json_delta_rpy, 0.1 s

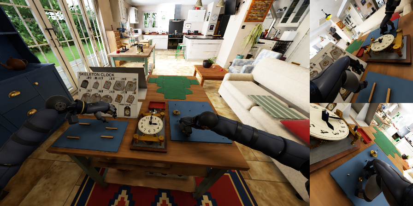R 533 -139 16, 0 0 -100, 95 32 0, 14, tips 17 27 106, 17 68 108, 7 44 74, -10 40 65, -21 39 59. L 519 271 112, 18 -19 -97, -67 70 -26, 25, tips 15 -27 124, 24 -67 125, 6 -67 125, -10 -41 66, -22 -39 60. Base. Camera 137 6 513, 80 5 -60, 6 -100 0

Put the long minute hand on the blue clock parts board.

{"right": {"position": {"x": 0.2, "y": 2.0, "z": 12.1}, "rotation": {"roll": 0.0, "pitch": 0.0, "yaw": 2.7}, "grip": 0.14}}
